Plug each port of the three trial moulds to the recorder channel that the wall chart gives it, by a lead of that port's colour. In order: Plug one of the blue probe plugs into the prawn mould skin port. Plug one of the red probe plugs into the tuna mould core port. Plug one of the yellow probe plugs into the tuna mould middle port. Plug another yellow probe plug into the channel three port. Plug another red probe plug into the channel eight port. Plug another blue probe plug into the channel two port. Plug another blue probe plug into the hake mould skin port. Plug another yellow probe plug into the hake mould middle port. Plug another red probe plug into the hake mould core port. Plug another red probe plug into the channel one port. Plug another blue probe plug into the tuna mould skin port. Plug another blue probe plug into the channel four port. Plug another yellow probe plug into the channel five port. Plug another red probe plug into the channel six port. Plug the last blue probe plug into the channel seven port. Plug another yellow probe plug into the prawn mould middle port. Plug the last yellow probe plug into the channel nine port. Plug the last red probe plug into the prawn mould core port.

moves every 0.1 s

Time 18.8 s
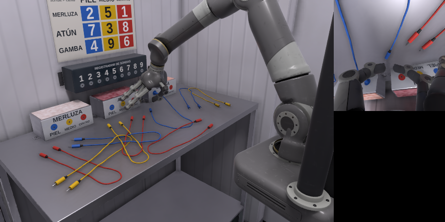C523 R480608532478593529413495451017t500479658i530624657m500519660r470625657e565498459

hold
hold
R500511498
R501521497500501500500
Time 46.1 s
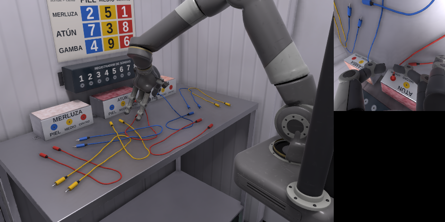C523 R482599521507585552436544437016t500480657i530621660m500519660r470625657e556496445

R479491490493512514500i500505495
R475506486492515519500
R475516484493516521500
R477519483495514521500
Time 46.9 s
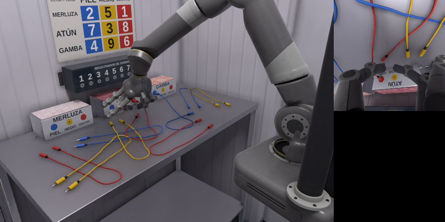C523 R465608508480589540407496463016t500480657i530621660m500519660r470625657e556496445

R498503500
R499502502
R500501501
hold
hold
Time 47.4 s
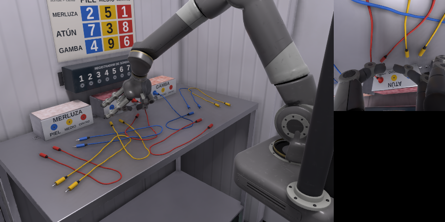C523 R464608509479589540407495463016t500480657i530621660m500519660r470625657e556496445

R503498510496498502500t500498500m500501500
R505496518492497503500
R506497519491497503500
R503501513493498503500
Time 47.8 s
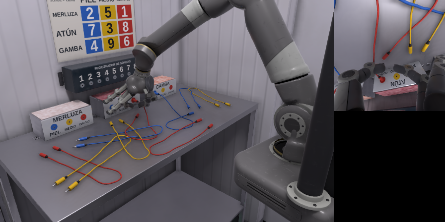C523 R466607514475592531409489461019t500478657i530621660m500520660r470625657e559497451

R501503507496499502500
R500503503
hold
hold
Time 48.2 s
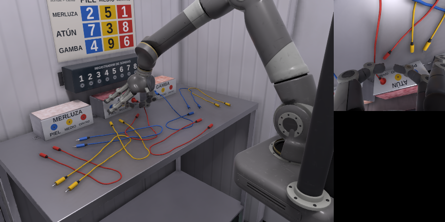C523 R466608516474592528409486460019t500478658i530621660m500520660r470625657e560498455

hold
R500500501
R500501501
R500511501
R499521501500501500500
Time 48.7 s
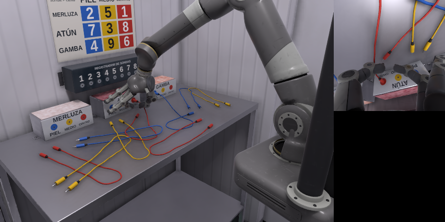C523 R466609516474592528409486460019t500478658i530621660m500520660r470625657e559499455

R499523501
R500519500
R501513499
R501508500
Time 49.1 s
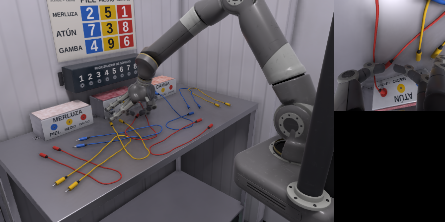C523 R465618517474592528409486461019t500478657i530621660m500520660r470625657e556501457

R500503500
hold
Rt500500501i500507494
Ri500506495
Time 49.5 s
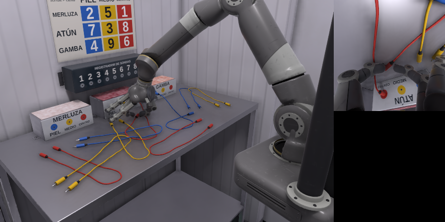C523 R465619517474592528409486461019t500478657i530621660m500520660r470625657e556501457

hold
Ri500501499
Ri500499501
Rt500505500m500495500
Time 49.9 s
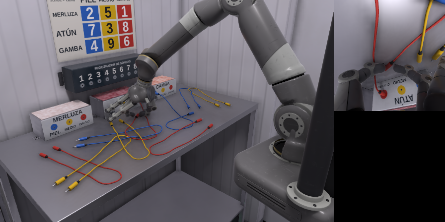C523 R465619517474592528409486461019t500478658i530626656m500520660r470625657e556501457

hold
Rt500505500m500495500
Rt500504500m500495500
Rt500500499m500497499
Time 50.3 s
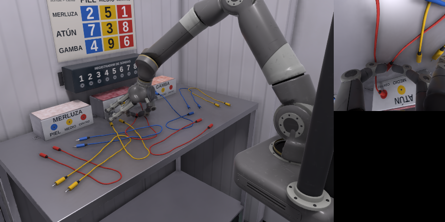C523 R465619517474592528409486461009t500483658i530625657m500515660r470625657e556501457

Rt500506496i500497503m500488493r500497503
Rt500513492i500493506m500479487r500493506
Rt500515491i500491508m500477485r500491508
Ri500492506m500478486r500492506
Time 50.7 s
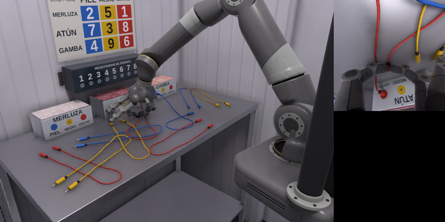C523 R465619517474592528409486461005t500483658i530621660m500511658r470621661e556501457

Rt500517490i500492506m500478487r500492506
Rt500518489i500491507r500493505
R501501501i500493505m500479488r500497502
R501499501
